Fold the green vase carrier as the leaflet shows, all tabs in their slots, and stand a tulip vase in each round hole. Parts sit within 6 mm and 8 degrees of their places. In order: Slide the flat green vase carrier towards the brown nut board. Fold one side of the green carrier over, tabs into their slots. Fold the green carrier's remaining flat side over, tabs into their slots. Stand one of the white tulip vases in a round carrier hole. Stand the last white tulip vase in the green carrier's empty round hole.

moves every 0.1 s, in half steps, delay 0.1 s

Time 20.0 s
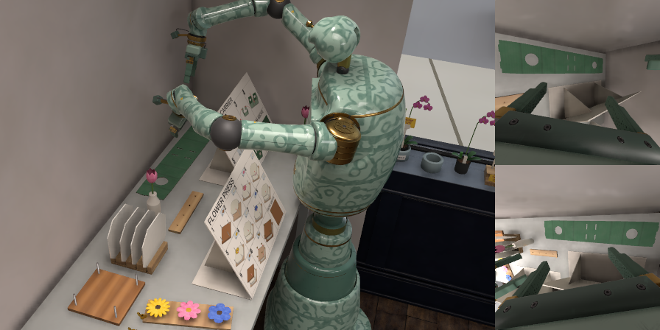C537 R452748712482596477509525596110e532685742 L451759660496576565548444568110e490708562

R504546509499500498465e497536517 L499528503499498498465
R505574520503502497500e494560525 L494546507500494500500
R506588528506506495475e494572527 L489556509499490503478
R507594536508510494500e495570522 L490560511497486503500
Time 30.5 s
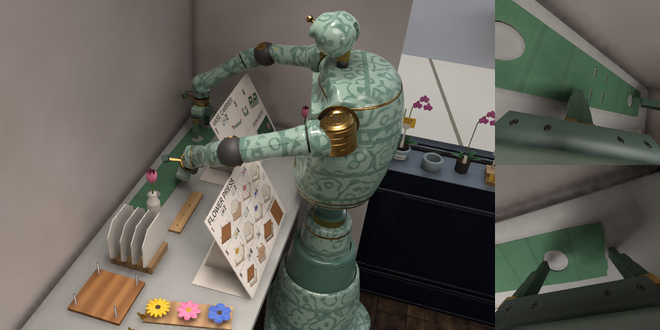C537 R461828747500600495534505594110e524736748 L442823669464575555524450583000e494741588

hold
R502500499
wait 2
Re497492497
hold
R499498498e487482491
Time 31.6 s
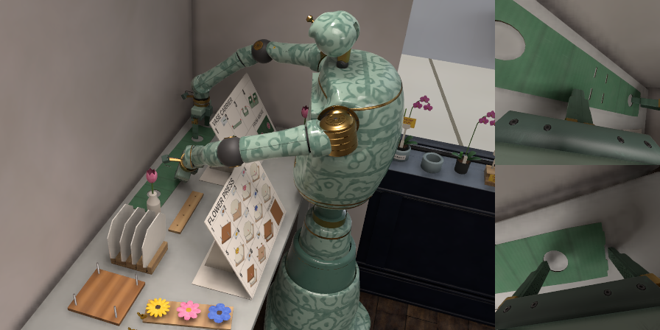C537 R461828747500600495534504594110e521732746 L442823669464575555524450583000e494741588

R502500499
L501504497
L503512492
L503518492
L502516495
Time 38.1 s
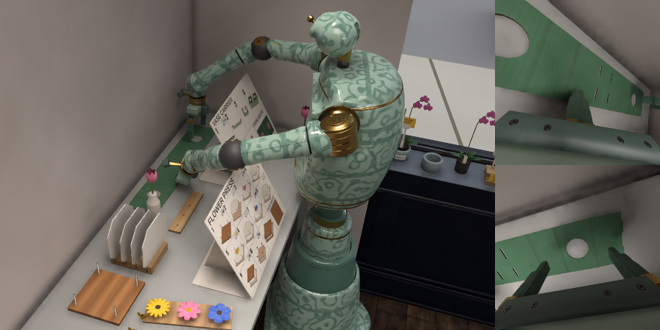C537 R457819735500600495534504594110e519728744 L442826668463574556524450583000e495744588

R481520454
R486524469
R492522482 L502514499
R494514492
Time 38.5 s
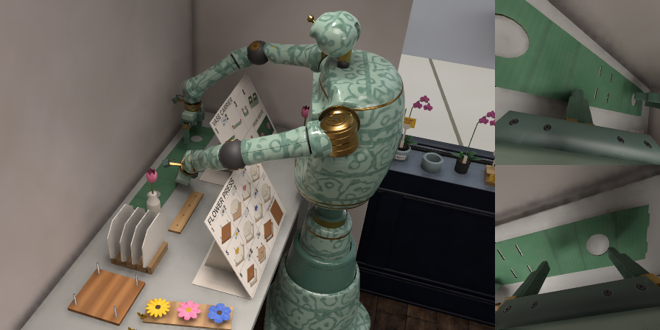C537 R454821726500600495534504594110e516731738 L442826668464574556525450583000e495744588

R501502508
R508492527
R514496544502500504500
R516510550502500505500
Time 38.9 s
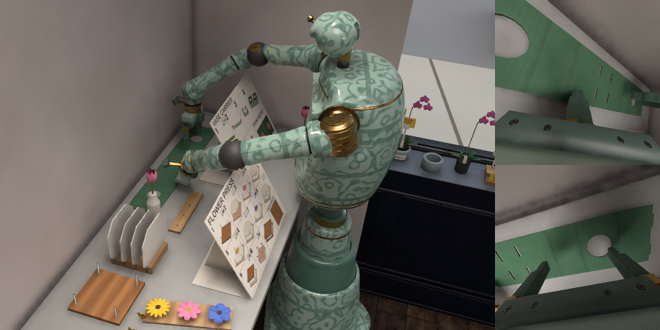C537 R454822726500600495534505594110e516732738 L442826668464574556525450583000e495744588

R512528536502500510500
R505538515503500512500e509508511
R498532496
R492514488502500504500
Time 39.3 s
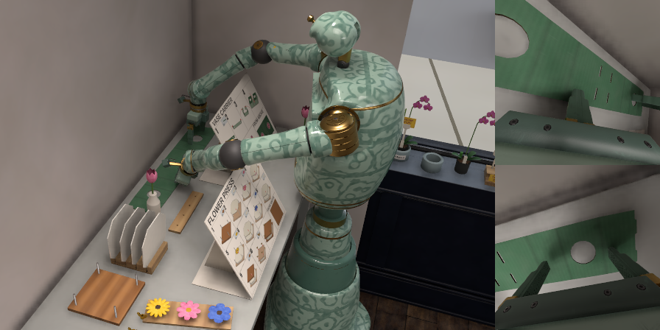C537 R457827733494600497534505594110e520732744 L442826668464574556525450583000e495744588

R493496490
R495484489 L503514501
R496470495
R497460493
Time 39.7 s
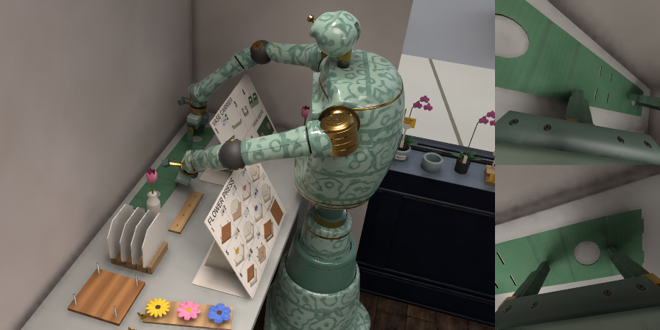C537 R456827732492600498534505594110e519731743 L442826668464574556525450583000e495744588

R495454489
R493454484
R490458478
R488462475
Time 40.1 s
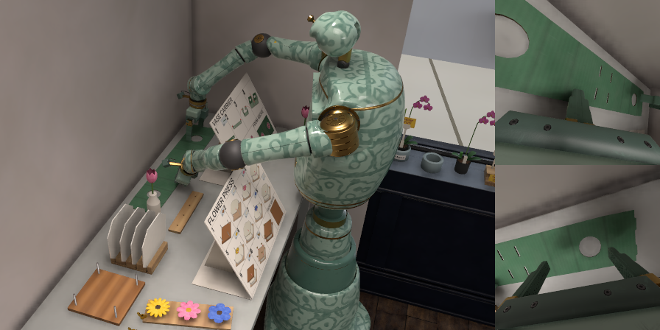C537 R455819730492600498534505594110e520725745 L442826668463574556525450583000e495744588

R488474473
R488486475
R500500504e500492500
R512510541500500500488
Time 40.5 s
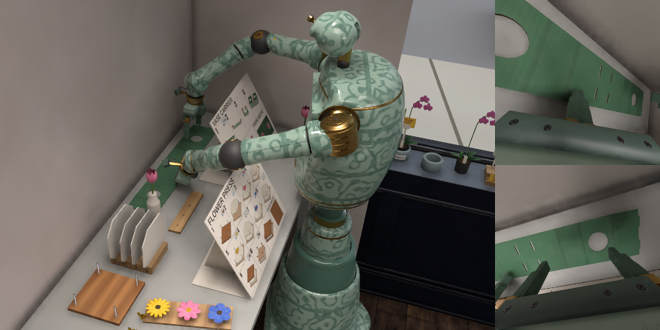C537 R453812724492600498534505594110e518722744 L442826668464574556525450583000e495744588

R519528562
R522548563500500500481 L503516501
R515562542
R506568519 L503514501
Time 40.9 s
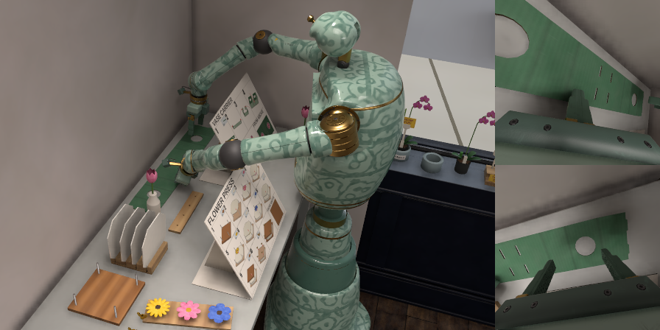C537 R457817734492600498534505594086e521725748 L442826668464574556525450583000e495744588

R501548506
R499520503
hold
hold
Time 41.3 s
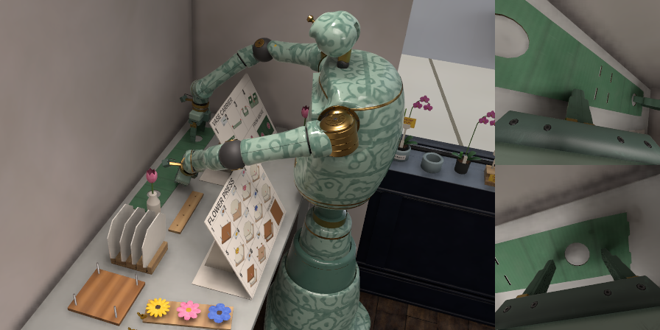C537 R458827736492600498534505594086e522731746 L442826668464574556524450583000e495744588

hold
hold
R496502502
R495504502
hold
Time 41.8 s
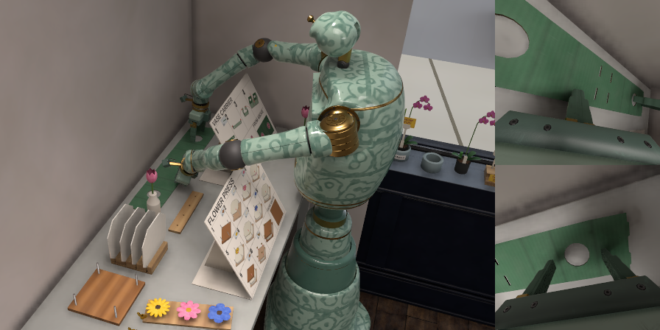C537 R457827736492600498534505594086e521731746 L442826668464574556525450583000e495744588

hold
hold
R498492514498500496524
R501486530497498493500
R509492549497498488500
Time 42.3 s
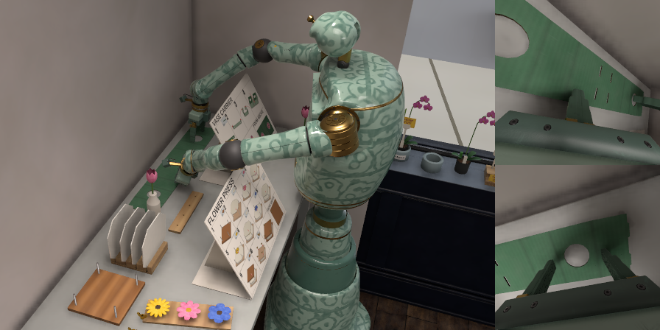C537 R457827737492600498534505594086e521732746 L442826668464574556525450583000e495744588

R517502556496498486500
R513512543
R505518522498500496500
R500520504
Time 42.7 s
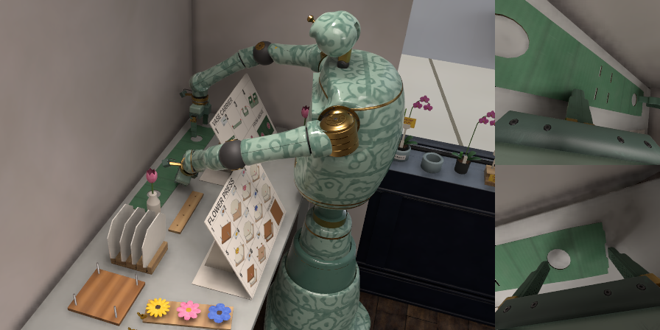C537 R460826747500600495533505594110e522735746 L442826668464575556524450583000e495744588

R497516497
R495510494
R496504491
R496502491
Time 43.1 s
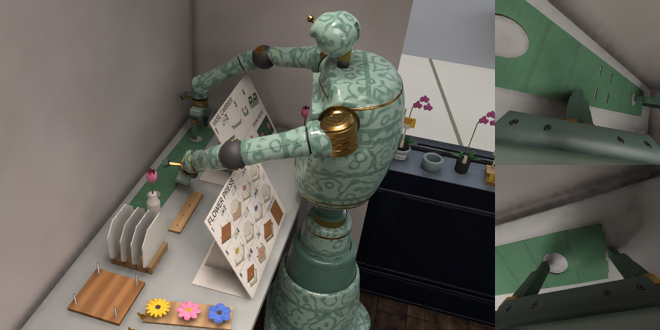C537 R460829747500600495533505594110e522738744 L442826668464574556525450583000e495744588

R495500494
R496500495
hold
hold
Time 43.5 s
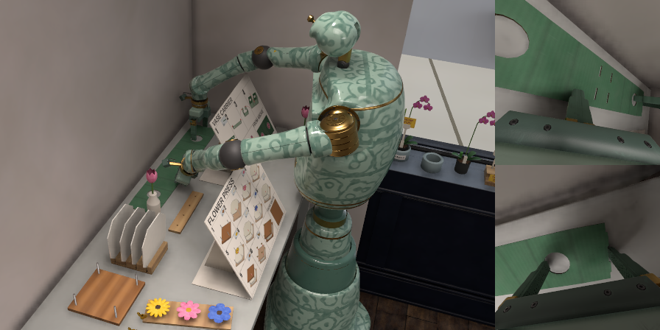C537 R459829746500600495533504594110e521738744 L442826668464575556524450583000e495744588

R498502495
R498504495
R497504493
R496504491
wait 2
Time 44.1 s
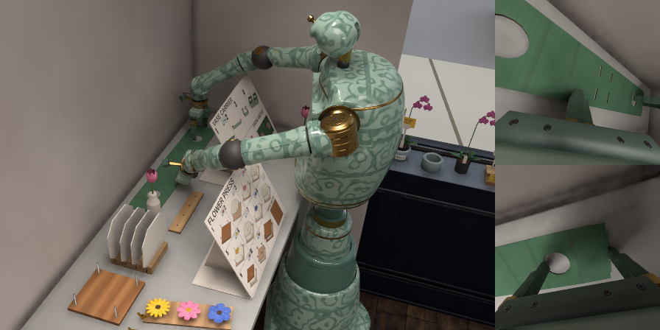C537 R459829746501600496533504594110e521738743 L442826668463575556525450583000e495744588

R496498491
R496492491
R496488491
R496484491e498482505
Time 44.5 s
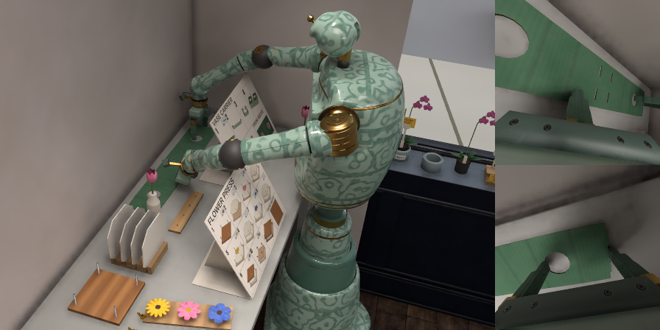C537 R459828746501600496533503594110e521737744 L442826668463575556524450583000e495744588

R494474487
R493462484
R492460477
R489462472
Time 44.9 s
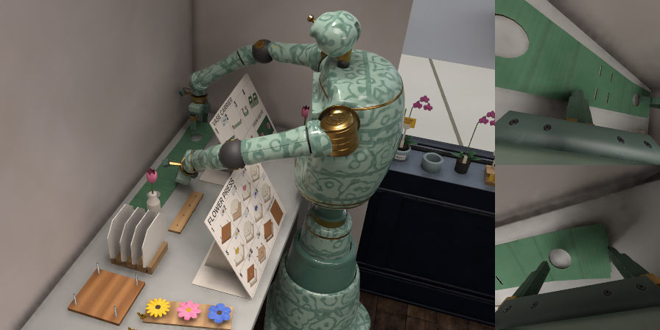C537 R459822745501600496533503594110e521732746 L442826668463575556524450583000e495744588

R487472466
R488482464
R490492474
hold
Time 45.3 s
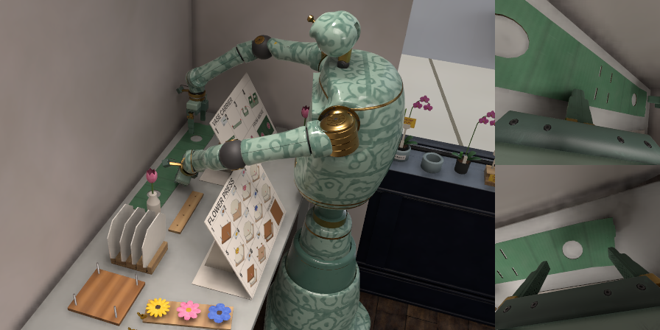C537 R457817740500600496533504594110e521728746 L442826668463574556524450583000e495744588

hold
hold
R504500514
R509502529
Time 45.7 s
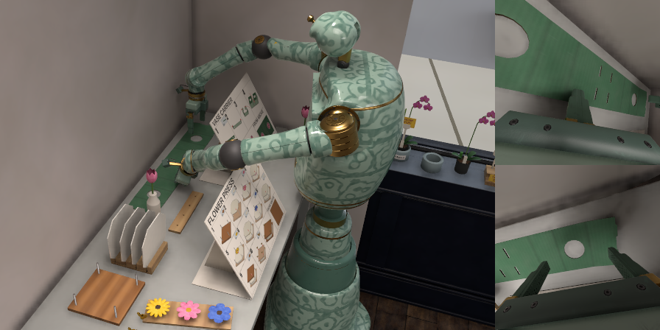C537 R457817739500600495533505594110e520728746 L442826668463574556524450583000e495744588

R512514541
R512530541
R509544529
R505548515
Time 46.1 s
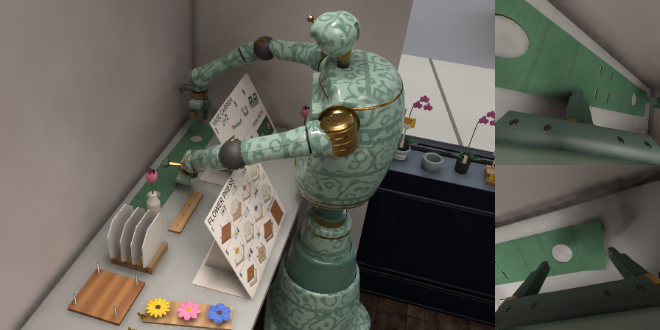C537 R459821747500600495533505594110e523730748 L442826668464574556524450583000e495744588

R499544503
R496532495
R494518487
R492506482
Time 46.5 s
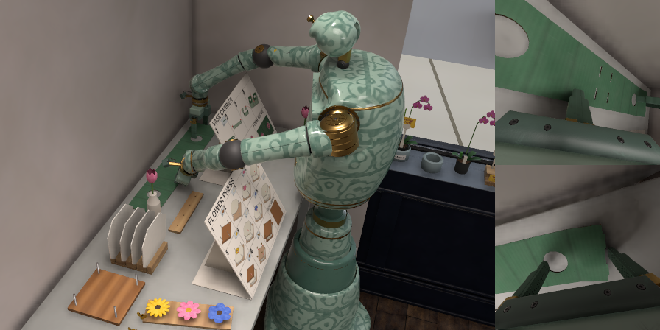C537 R460828747500600495533505594110e522737745 L442826668464575556524450583000e495744588

R491490480
R491476480e495474502
R489468470
R483466457
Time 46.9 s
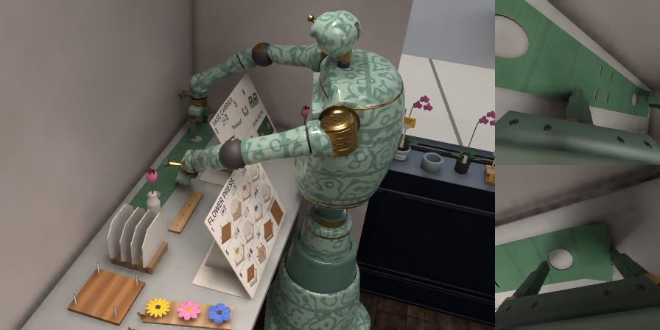C537 R459826745501600496533504594110e521735744 L442826668463575556525450583000e495744588

R477468440
R473474427
R474492428
R477506440 L503516501
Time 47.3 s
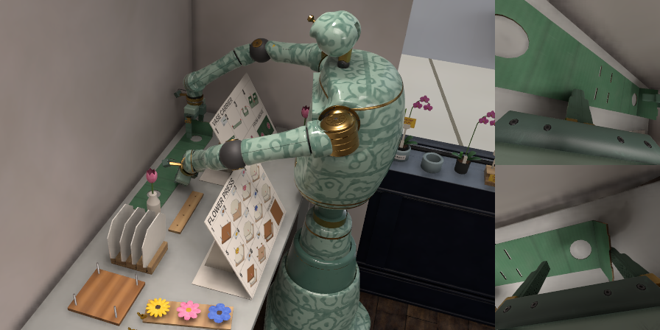C537 R455819733501600496533504594110e518730742 L442826668463574556524450583000e496744588

R484520455
R487524466
R491522480 L503514501
R494514492
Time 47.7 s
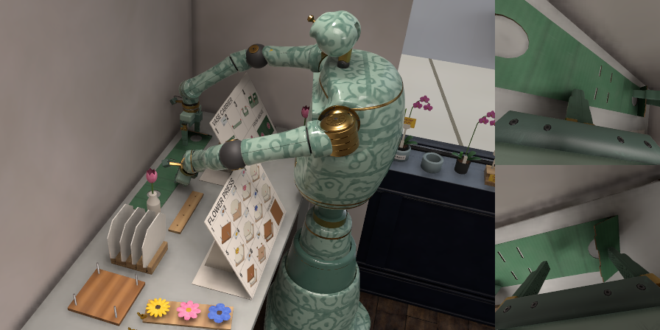C537 R452823725500600495533504594110e515733736 L442826668463574556524450583000e495744588

R502502510
R508492527
R514498544502500504500e517484536
R516512550501500508500e520488539
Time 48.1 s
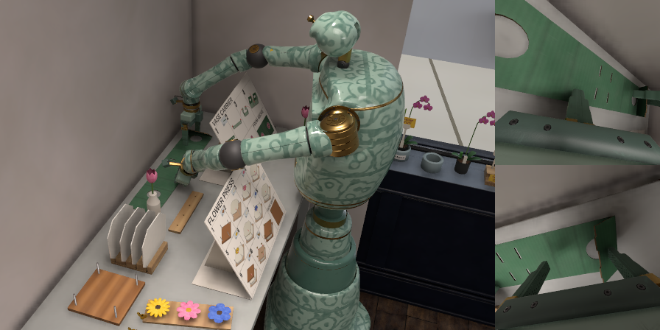C537 R453822728500600495533505594110e515733736 L442826668463574556524450583000e495744588

R512530536502500510500
R505538515503502512500
R498532495
R492516486502500504500
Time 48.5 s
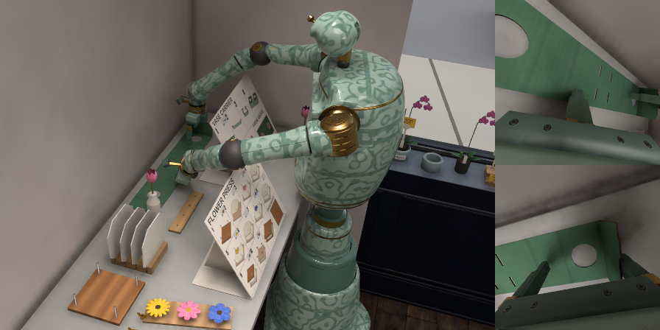C537 R455828733493600497533505594110e519733742 L442826668463575556524450583000e495744588

hold
hold
hold
R496492491
R495478489
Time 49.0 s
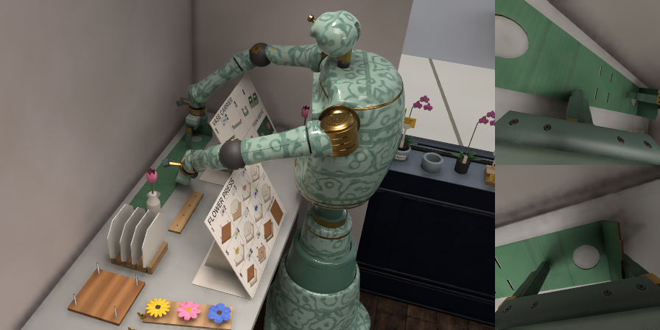C537 R455829733492600499533504594110e518734741 L442826668463575556525450583000e495744588

R493464485
R492458482
R492454477
R490452474
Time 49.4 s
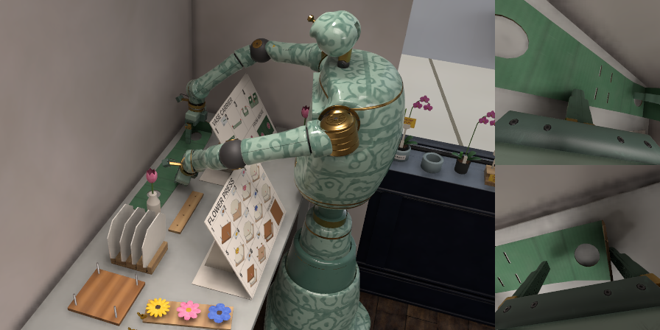C537 R454823732492600499533503594110e519729743 L442826668463575556524450583000e495744588

R488456468
R487464466
R486476465 L504514500
R490486474
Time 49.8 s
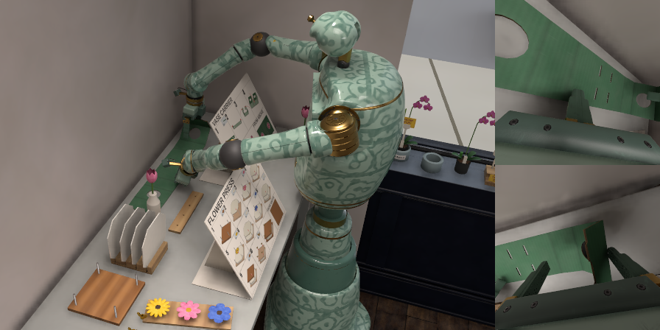C537 R452814727492600499533504594110e518724743 L442826668463575556524450583000e495744588

R501500506
R514512540498500501488e512500521
R521530561
R520546559500500500481
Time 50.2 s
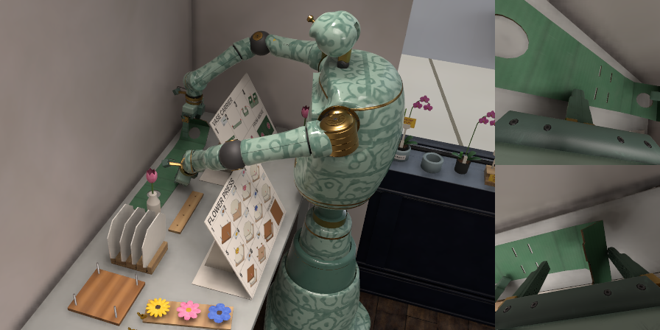C537 R452813726492600498533504594110e518723744 L442826668463574556524450583000e495744588

R512564541
R505568520
R501546506
R500516500500500500500
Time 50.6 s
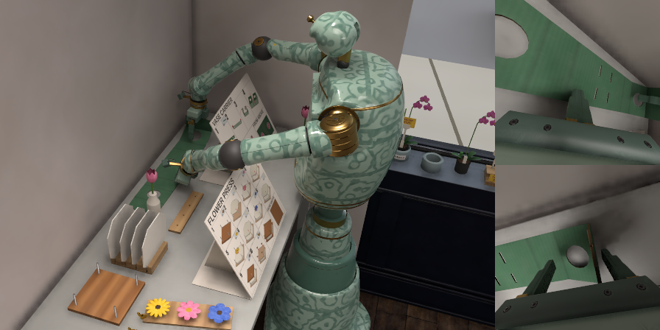C537 R456825736492600498533504594086e520731745 L442826668463574556524450583000e495744588

hold
hold
R495504494498500501494
R491502484
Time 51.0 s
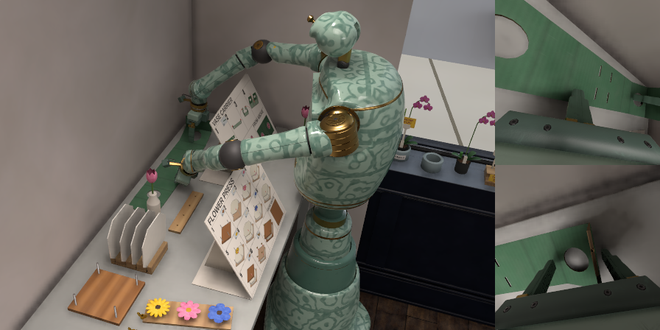C537 R456827736492600498533505594086e520732745 L442826668463574556525450583000e495744588

R488488479496500502500
R487470477493500503500
R489462470486498504500
R488464464480498505500
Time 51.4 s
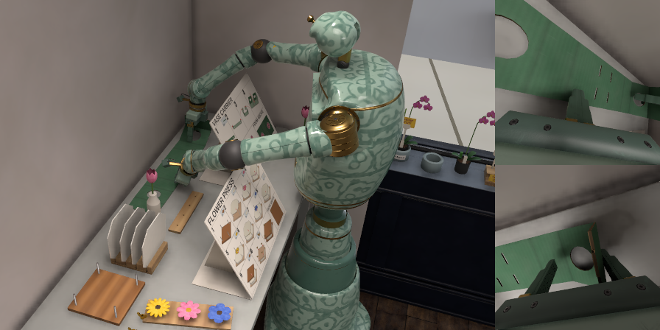C537 R454825734491600496533506594081e520731745 L442826668463574556524450583000e495744588

R484468459476500506500
R484472461474500510500 L504516500
R484472461470500511500
R485468463467500510500
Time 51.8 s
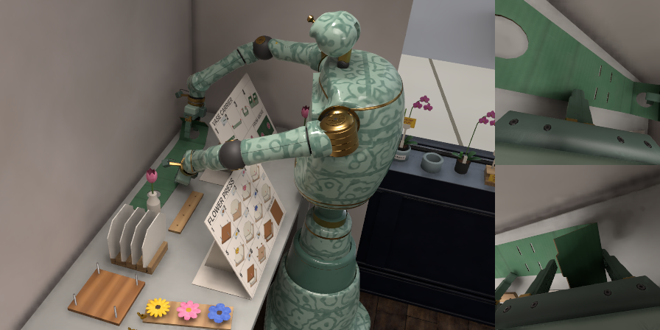C537 R452817726486597481532523592080e522729748 L442826668463574556524450583000e495744588

R483464457469500510500e512500512
R482460451472500511500
R481460447479500507500 L504514500
R480466446485500505500
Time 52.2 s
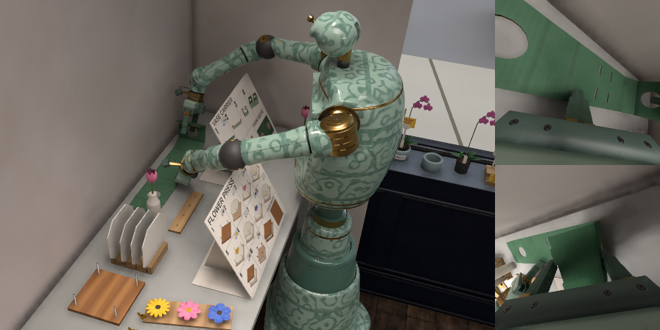C537 R449810717479590461529544585080e525730751 L442826668463574556525450583000e495744588

R479472444488500503500
R480476446490500502500
R482484451490500502500
R484492455491500504494
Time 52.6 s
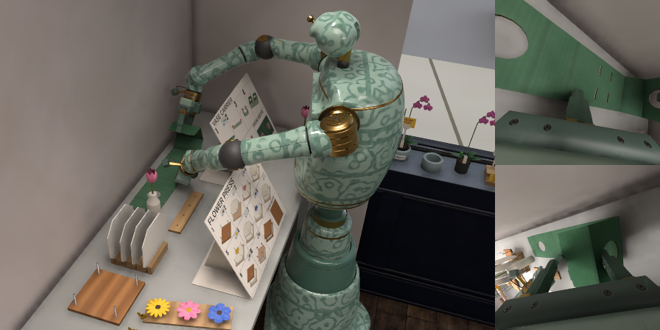C537 R445803706477585453528552580080e523729748 L442826668463574556525450583000e495744588

R486504465493500503500
R489512470495500502482
R491522480500500500500
R494530487504500498476
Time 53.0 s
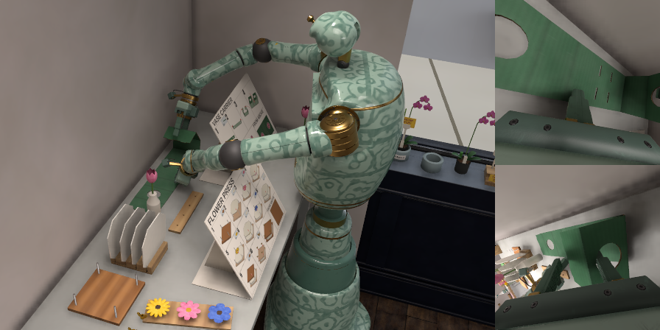C537 R442803698475582448527557577058e521732745 L442826668463574556525450583000e495744588

R496532491505500498500e488506479
R498528495507500497500
R497516497
R498508501
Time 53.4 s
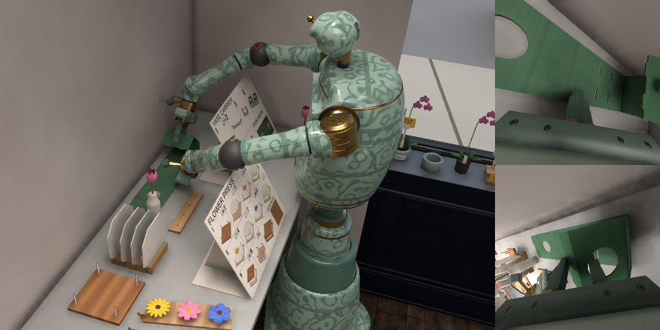C537 R441809695476584451527554579034e518733741 L442826668463574556525450583000e495744588

R499502503500500500497
R501502502500500500490
R500500500500500500490
R499500498500500500490
